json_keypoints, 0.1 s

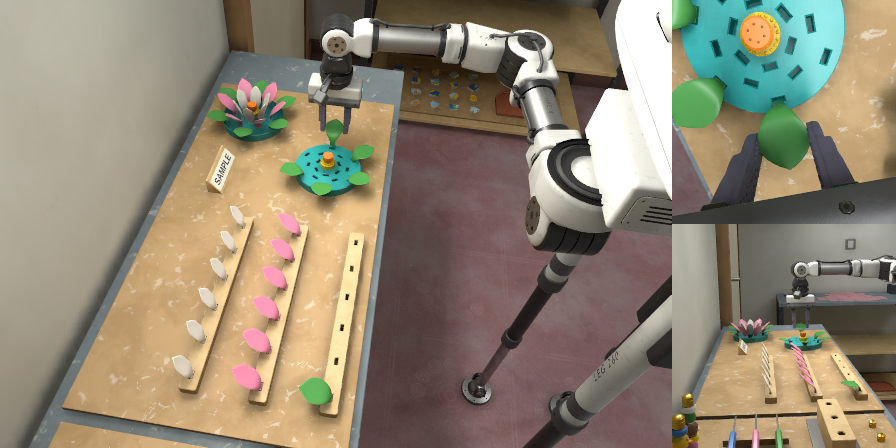R 658 -346 875, -1 1 -100, 100 0 -1, 41. Base. Camera 534 580 1652, 7 -63 -77, -99 -16 4
{"arm": {"points": [659.1, -347.2, 995.1, 627.0, -345.6, 875.6, 688.1, -345.5, 874.8]}, "base": [0.0, 0.0, 0.000]}

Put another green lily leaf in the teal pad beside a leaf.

{"arm": {"points": [658.5, -349.8, 989.8, 628.5, -346.6, 870.0, 686.8, -346.6, 869.6]}}
